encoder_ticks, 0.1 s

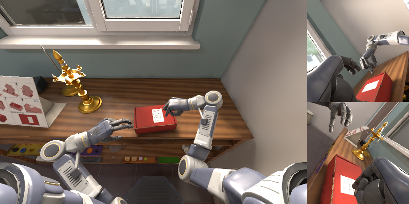R joints -22 26 39 95 50 -112 -74, 449 -73 119, 8 41 -91, 15 90 42, 0, tips 21 44 80, 18 48 125, 6 43 74, -10 40 66, -22 39 60. L joints 76 -15 -30 121 83 -110 -73, 330 128 166, 36 -65 -67, -33 58 -74, 72, tips 15 -3 125, 24 -90 126, 6 -91 125, -10 -40 66, -21 -39 59. Torso joints 595. Base. Head 0 50. Camera 110 1 632, 64 0 -77, 0 -100 0
1803,2346,2497,3124,2613,778,1207,0,21,44,80,18,48,125,6,43,74,-10,40,66,-22,39,60,2910,1880,1707,3425,2997,795,1222,72,15,-3,125,24,-90,126,6,-91,125,-10,-40,66,-21,-39,59,595,0,0,2048,2048,2617

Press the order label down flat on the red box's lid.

1918,2308,2445,3191,2692,768,1268,0,21,44,81,17,48,124,6,43,74,-10,40,67,-22,39,60,2911,1880,1708,3428,2999,793,1225,72,15,-4,124,24,-90,126,7,-90,125,-10,-40,66,-20,-39,59,595,0,0,2048,2048,2617
